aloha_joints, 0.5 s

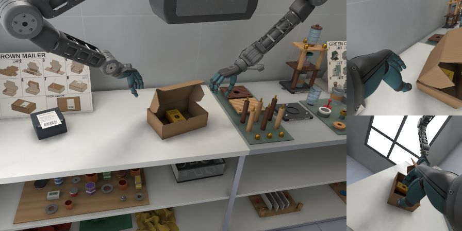R joints 15 78 -95 120 -31 19 41, 69 -182 168, -11 35 -93, -2 94 35, 50, tips 15 14 124, 21 79 125, 4 79 125, -12 80 122. L joints -36 69 -35 128 0 -11 52, 182 172 178, -12 -34 -93, -83 55 -9, 50, tips 15 -14 124, 21 -79 125, 4 -79 125, -12 -80 122. Torso joints 610. Base. Camera -872 456 762, 77 -33 -55, -37 -93 5
[-0.623, 1.212, -0.616, 2.228, -0.008, -0.192, 0.907, 0.52, 0.015, -0.014, 0.124, 0.021, -0.079, 0.125, 0.004, -0.079, 0.125, -0.012, -0.080, 0.122, 0.264, 1.366, -1.667, 2.103, -0.533, 0.335, 0.716, 0.52, 0.015, 0.014, 0.124, 0.021, 0.079, 0.125, 0.004, 0.079, 0.125, -0.012, 0.080, 0.122, 0.610, 0.000, 0.000, 0.000]

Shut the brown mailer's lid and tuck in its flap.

[-0.683, 1.244, -0.608, 2.057, -0.149, 0.465, 0.800, 0.52, 0.015, -0.014, 0.125, 0.021, -0.079, 0.125, 0.004, -0.079, 0.125, -0.012, -0.080, 0.122, 0.352, 1.177, -1.552, 1.847, -0.318, 0.874, 0.854, 0.51, 0.015, 0.015, 0.124, 0.021, 0.079, 0.125, 0.004, 0.079, 0.125, -0.012, 0.080, 0.121, 0.610, 0.000, 0.000, 0.000]
